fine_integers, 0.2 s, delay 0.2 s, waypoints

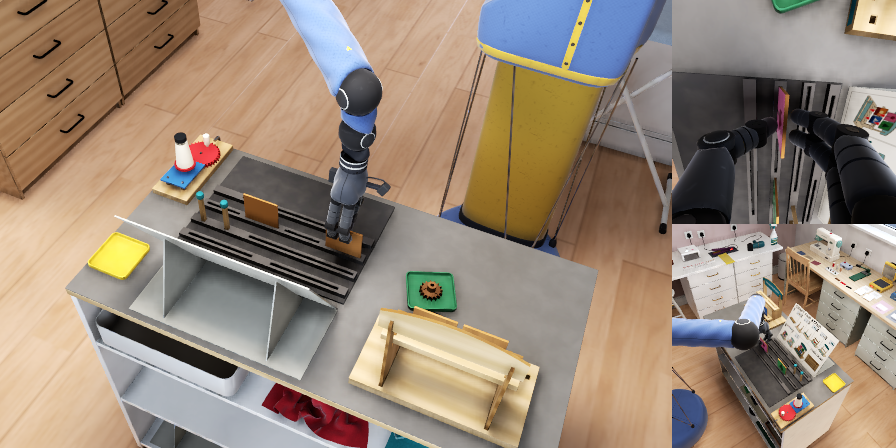R 770 -267 949, 13 0 -99, 99 4 13, 15, tips 0 -20 177, 15 18 178, -15 18 178. Base. Camera 1704 129 2095, -61 -27 -74, -44 90 3
76985,-26678,94874,21040,21998,1391,1539,0,-2001,17705,1517,1788,17775,-1517,1787,17807,0,0,0

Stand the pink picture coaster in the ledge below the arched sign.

76996,-26671,94912,21163,21929,1310,504,0,-1451,17606,1517,1438,17775,-1517,1337,17807,-4,0,2
